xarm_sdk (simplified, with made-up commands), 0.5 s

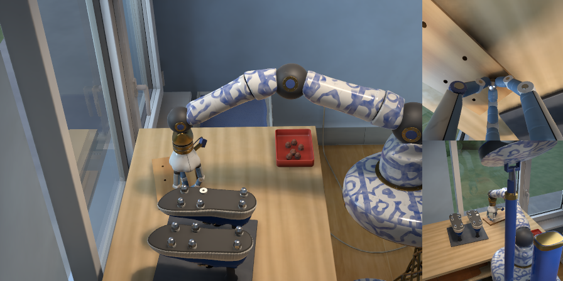R 683 -57 31, 0 1 -100, -44 90 1, 12, tips 0 -14 146, 12 7 146, -13 8 145. Base. Camera 473 1354 1278, 7 -80 -60, -100 -5 -6
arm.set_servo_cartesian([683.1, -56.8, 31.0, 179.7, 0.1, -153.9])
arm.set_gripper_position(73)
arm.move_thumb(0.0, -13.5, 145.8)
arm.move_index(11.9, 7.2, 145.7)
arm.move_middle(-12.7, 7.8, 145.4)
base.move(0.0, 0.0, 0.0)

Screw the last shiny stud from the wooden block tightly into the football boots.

arm.set_servo_cartesian([689.5, -56.9, 36.8, 179.8, 0.3, -153.7])
arm.set_gripper_position(1)
arm.move_thumb(0.0, -2.2, 140.1)
arm.move_index(-3.0, -1.8, 136.6)
arm.move_middle(1.7, -0.8, 136.9)
base.move(0.1, -0.1, 0.0)
